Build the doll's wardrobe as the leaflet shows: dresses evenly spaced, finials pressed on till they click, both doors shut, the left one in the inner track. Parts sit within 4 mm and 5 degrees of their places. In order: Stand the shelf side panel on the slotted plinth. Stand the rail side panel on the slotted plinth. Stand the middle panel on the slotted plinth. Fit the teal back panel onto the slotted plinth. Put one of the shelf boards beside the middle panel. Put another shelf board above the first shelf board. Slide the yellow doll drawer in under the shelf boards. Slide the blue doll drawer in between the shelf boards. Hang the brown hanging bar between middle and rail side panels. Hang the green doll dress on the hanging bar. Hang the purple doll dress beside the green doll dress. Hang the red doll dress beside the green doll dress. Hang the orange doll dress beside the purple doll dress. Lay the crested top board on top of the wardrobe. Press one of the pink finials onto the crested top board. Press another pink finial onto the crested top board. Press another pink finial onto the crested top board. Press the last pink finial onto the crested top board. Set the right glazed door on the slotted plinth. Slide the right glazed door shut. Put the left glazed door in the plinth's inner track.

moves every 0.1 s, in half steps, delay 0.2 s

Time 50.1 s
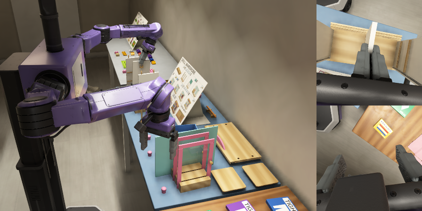C529 R503657453500600500589500454094e429599412 L475676701456588484466500594008e424621672

L497506499503500495500
L491506497502500493500
L486506496504500492500
L488504496
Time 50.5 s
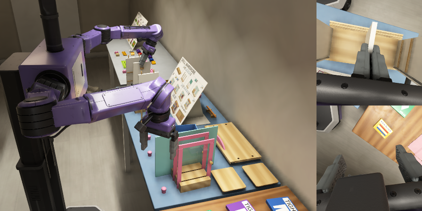C529 R503657453500600500589500454094e429599412 L475678701457589485466500594008e425622672

hold
hold
hold
hold
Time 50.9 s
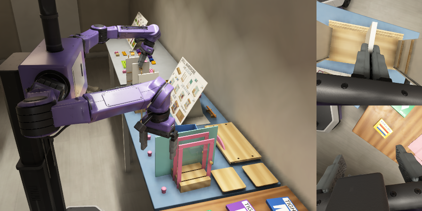C529 R503657453500600500589500454094e429599412 L474679700460590486466500594008e420622673

hold
L497504499
L496512499499500498500
L496518499
L496520499499500498510
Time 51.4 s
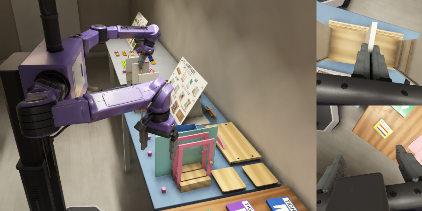C529 R503657453500600500589500454094e429599412 L474679700459590486466499594008e420622673

L497514499500500500505
hold
hold
hold
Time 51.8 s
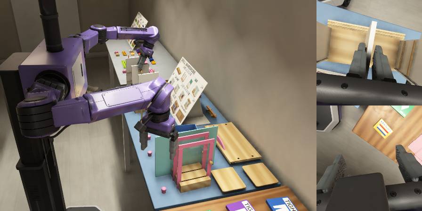C529 R503657453500600500589500454094e429599412 L473682700460591486466500594013e419622673

hold
hold
hold
hold
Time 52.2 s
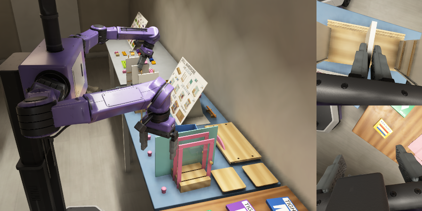C529 R503657453500600500589500454094e429599412 L473682700460590486466500594013e419622673

hold
hold
hold
hold
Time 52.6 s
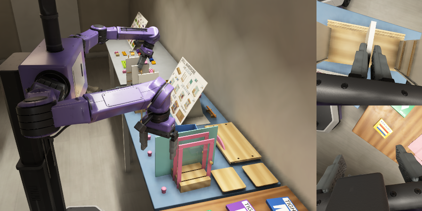C529 R503657453500600500589500454094e429599412 L473682700460590486466500594013e419622673

hold
hold
hold
hold
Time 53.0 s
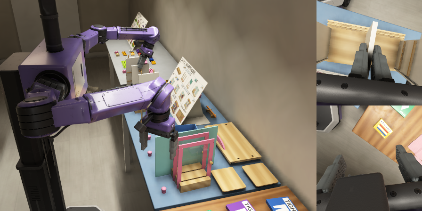C529 R503657453500600500589500454094e429599412 L473682700460590486466500594013e419622673

hold
hold
hold
hold
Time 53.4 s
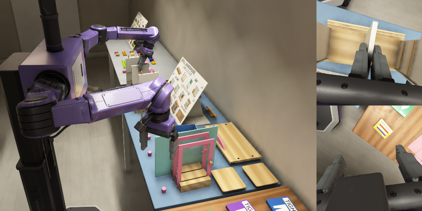C529 R503657453500600500589500454094e429599412 L473682700460590486466500594013e419622673

hold
L502498499
L507484502
L514468504
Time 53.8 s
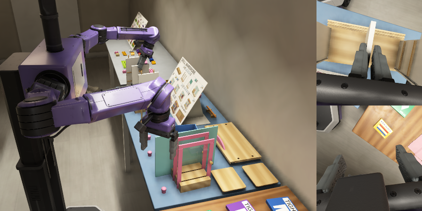C529 R503657453500600500589500454094e429599412 L473682700460590486466500594013e419622673

L516448505
L516436505502498499500
L512440504504492499500
L506452504509484497500
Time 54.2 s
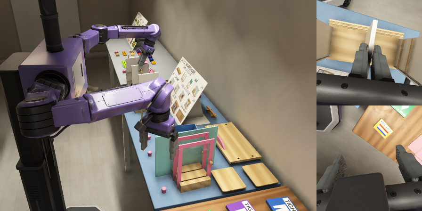C529 R503657453500600500589500454094e429599412 L475677700460591486466500594013e421622673

L501470510517468494500
L498482518523452492500
L493494530528436490500
L489500544532426489500
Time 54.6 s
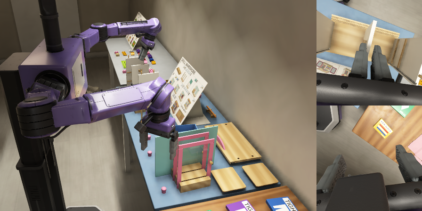C529 R503657452500600500589500454094e429599412 L476670701463592487456495590013e421620673

L486506558532420487500
L481508568531418485500
L476510573528418484500
L471512575527418485500
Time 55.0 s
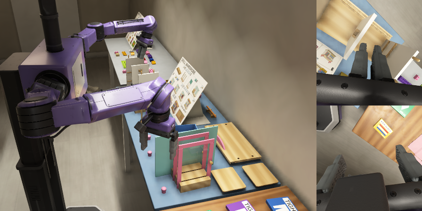C529 R503657453500600500589500454094e429599412 L474670708473596490425486565013e416619674

L466514575524416483500
L465514571521416482500
L467514560519416481500
L472514548516418480500
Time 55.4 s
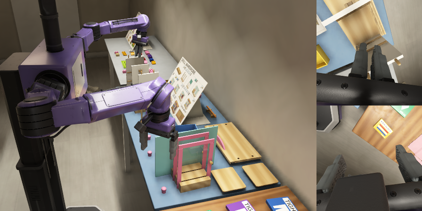C529 R503657453500600500589500454094e429599412 L470672719484599494404486523013e410619675

L483512531513428483500
L491514518509440484500
L497530509505460490500
L498548507504476492500
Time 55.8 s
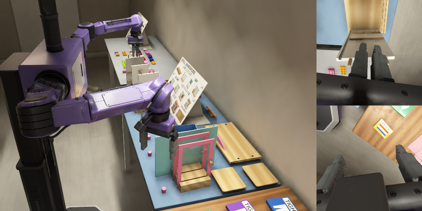C529 R503657453500600500589500454094e429599412 L465674727496600499402495480013e403620675

L497550509501488497500
L496540514
L495526516
L493514517
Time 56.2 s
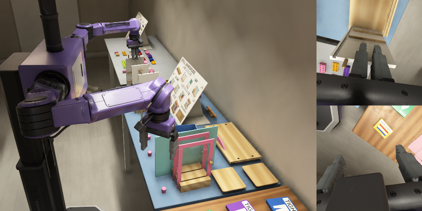C529 R503657453500600500589500454094e429599412 L465680728499600500406500466013e400620675

L494506513
hold
hold
hold
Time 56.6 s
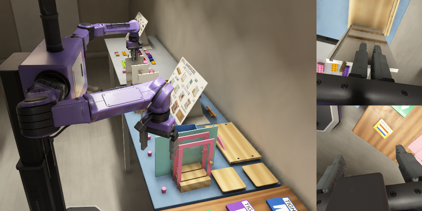C529 R503657453500600500589500454094e429599412 L464683730499600500406500466013e402620675

hold
L503484495
L505466490
L510442486
L519428481500502500500
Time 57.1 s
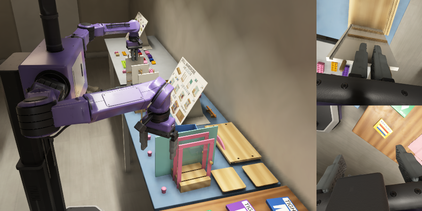C529 R503657453500600500589500454094e429599412 L464682730500600500406500466013e402620675

L545428464500506500500
L571436442500510500511
L592446410500516500500
L602450383500520500500
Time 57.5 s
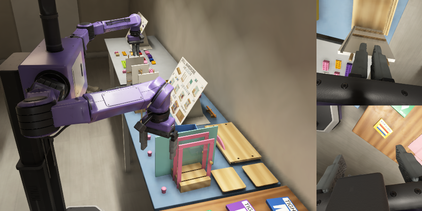C529 R503657453500600500589500454094e429599412 L468672727500600500406500467013e402620675

L599456361500524500500
L592458349500528500500
L582464342500530500500e537498496
L576466337498532501500e545498495
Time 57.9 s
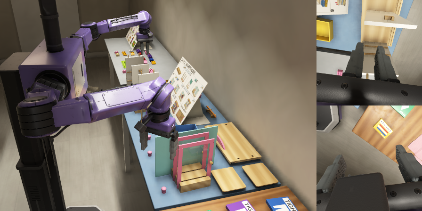C529 R503657453500600500589500454094e429599412 L484664710500600501403500477024e407619675

L570472333498534501500e551498494
L567474330498536501500e554496492
L560480326498538501500
L556482323498540501500
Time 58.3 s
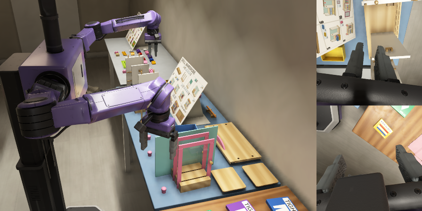C529 R503657453500600500589500454094e429599412 L496659685500600501400500494024e413618674

L550484323500540500500
L547486321500542500500
L543488321500542500500e582494468
L541492320498544501500
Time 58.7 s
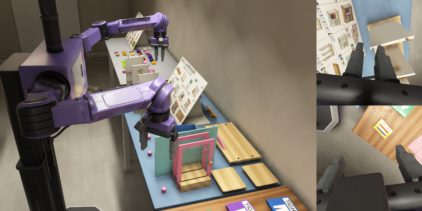C529 R503657453500600500589500454094e429599412 L506656658500600501401500515024e423617672

L539494320498544501500
L536496319498544501500
L534496320498544501500e596494434
L532498318498546501500e597494423
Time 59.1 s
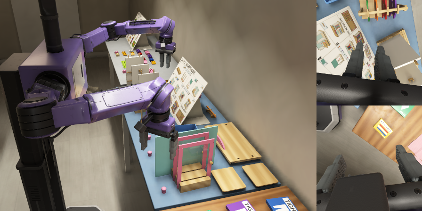C529 R503657453500600500589500454094e429599412 L513655630499600501407499538024e437615667

L529504317498546501500e595498413
L527506318497546499500e595500400
L527508318499544498500e588502392
L525510317499544498500e582504381
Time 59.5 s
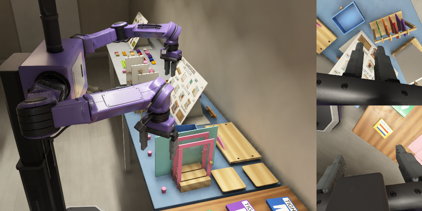C529 R503657453500600500589500454094e429599412 L518655602499600501419499559024e453614655

L523514317499544498500e577512371
L521520318497544499500e569516361
L519526318497542499500e555518357
L520534320497540499500e544522348
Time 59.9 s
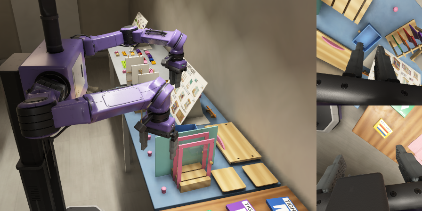C529 R503657453500600500589500454094e429599412 L523656574499600501436499577024e467614638

L516544323499538498500e532528339
L516556328499536498500e517532338
L511578344499532498500e503542347
L508594368499528498500e492548363
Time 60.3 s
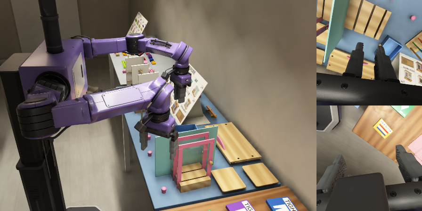C529 R503657453500600500589500454094e429599412 L526661546499600501454499589024e475617614

L506594405499520498500e486548397
L505580439499514498500
L504552469
hold
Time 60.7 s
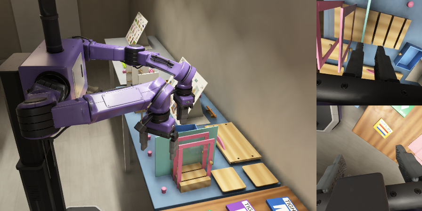C529 R503657452500600500589500454094e429599412 L528675525499600501467499594024e475623592

hold
hold
hold
hold
